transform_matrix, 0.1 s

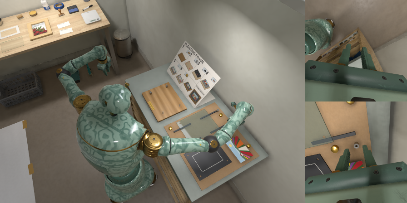R 543 -582 62, -1 1 -100, 85 -53 -1, 34. L 452 389 125, 1 0 -100, 98 18 1, 28. Base. Camera -185 -437 1201, 46 30 -84, 52 -85 -2
right matrix: 0.532 0.847 -0.009 0.543 0.847 -0.532 0.007 -0.582 0.001 -0.011 -1.000 0.062; gripper: 0.034
left matrix: -0.175 0.984 0.009 0.452 0.985 0.175 -0.004 0.389 -0.005 0.009 -1.000 0.125; gripper: 0.028
base: 0.000 0.000 0.000

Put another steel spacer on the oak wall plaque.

right matrix: 0.532 0.847 -0.009 0.543 0.847 -0.532 0.006 -0.583 0.000 -0.010 -1.000 0.056
left matrix: -0.175 0.985 0.009 0.452 0.985 0.175 -0.004 0.389 -0.005 0.009 -1.000 0.125
